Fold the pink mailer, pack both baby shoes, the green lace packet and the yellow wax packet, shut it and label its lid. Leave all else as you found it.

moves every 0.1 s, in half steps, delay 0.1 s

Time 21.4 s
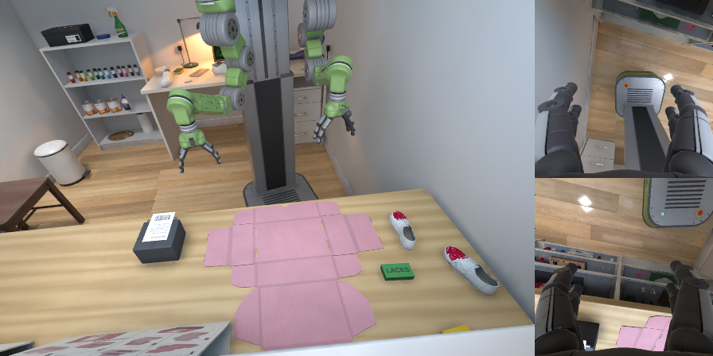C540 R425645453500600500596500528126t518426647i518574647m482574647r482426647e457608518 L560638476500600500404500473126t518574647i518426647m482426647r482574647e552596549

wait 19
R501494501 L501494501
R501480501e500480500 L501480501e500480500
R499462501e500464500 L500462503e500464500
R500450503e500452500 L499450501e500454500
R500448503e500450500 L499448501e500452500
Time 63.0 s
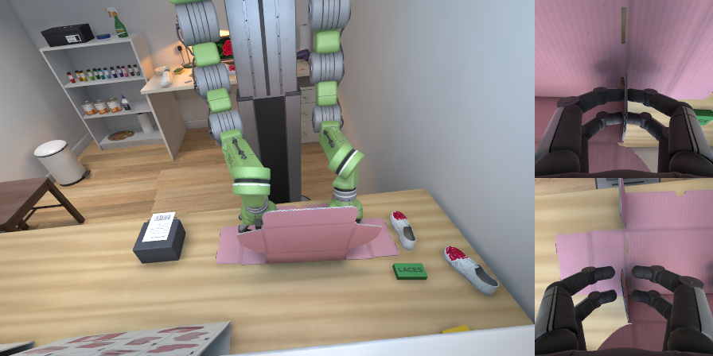C540 R488650371500594533600500500020t519482631i518518631m482518630r482482631e465591424 L547663363500593463600500500000t519508629i518494629m482493630r482508630e548612464

L501512507
hold
hold
hold
hold
hold
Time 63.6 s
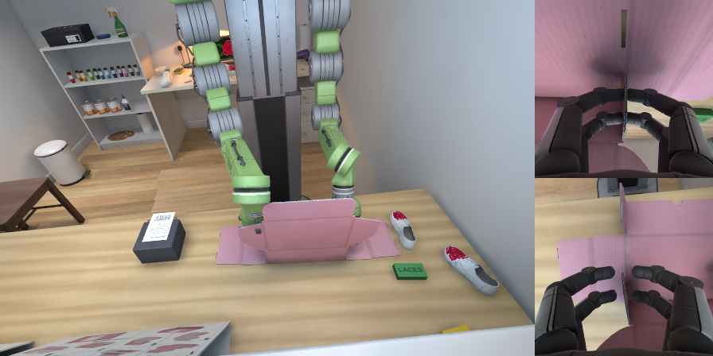C540 R488650372500594534600500500020t519482631i518518631m482518630r482482631e465591424 L547663364500591457600500500000t519508629i518494629m482493630r482508630e548612467

R501500501
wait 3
R501512507503500500500t500502500i500499500m500499500r500501500
R504522510t500505498i500495497m500495498r500505497
R502520509503502500500t500503500i500498500m500498500r500502500
Rt500504500i500495500m500496500r500504500
Rt500503501m500496501r500503501
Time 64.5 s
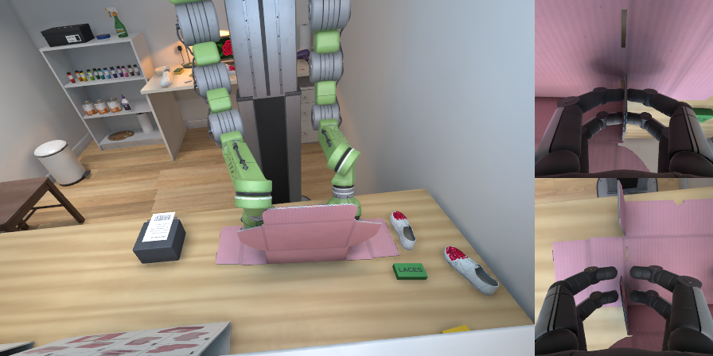C540 R489654373500593536600500499014t519485630i518515630m482515630r482485630e465592424 L547663364500591458600500500000t519508629i518494629m482493630r482508630e548612467

Ri500495501r500504501
Rt500503500i500495500m500496500r500505500
Rt500504500i500495500m500495500r500505500
Ri500495500r500505500
Rt500504500i500495500m500495500r500505500
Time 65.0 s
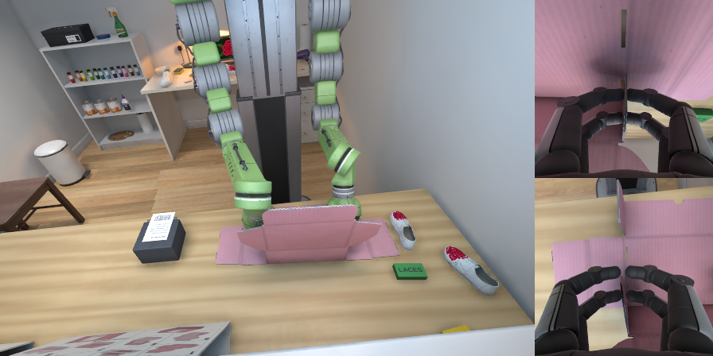C540 R489654373500593536600500499002t519491631i518508631m482509630r482491631e465592424 L547663364500591458600500500000t519508629i518494629m482493630r482508630e548612467

Rt500504500m500496500r500505500 Lt500491495i500518489m500520484r500478482
Rt500502499i500499499m500499499r500501499
R500504503503500500500t500501498i500497497m500497497r500504497
R500510503i500496497m500497497 Lt500494497i500514492m500516489r500483487
R500508503503500500500m500497498 Lt500498499i500505498m500506497r500493497
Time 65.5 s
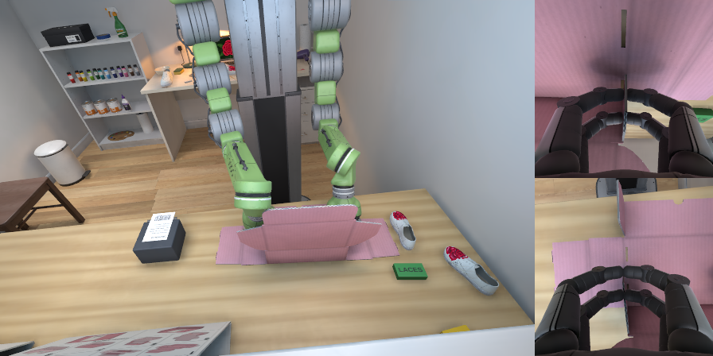C540 R489654373500593537600500499000t519493630i518506630m482508630r482493631e465592423 L547663364500591458600500500000t519508629i518494629m482493630r482508630e548612467

Lt500501500i500499500m500500501r500500501
Rr500503499 Lt500501500m500499500r500501500
Lt500502500i500498500m500498500r500502500
Lt500503500i500498500m500498500r500503500
Lt500506500i500493500m500493500r500507500
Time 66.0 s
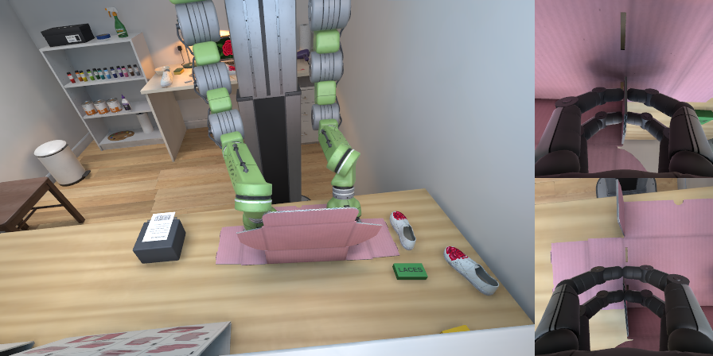C540 R489654373500593537600500499000t519492630i518505630m482508629r482493630e465592423 L547664364500591458600500500002t519510630i518492629m482491630r482509630e548612467

Lt500511500i500488501m500487500r500511500
Lt500508501i500489501m500489500
hold
hold
hold
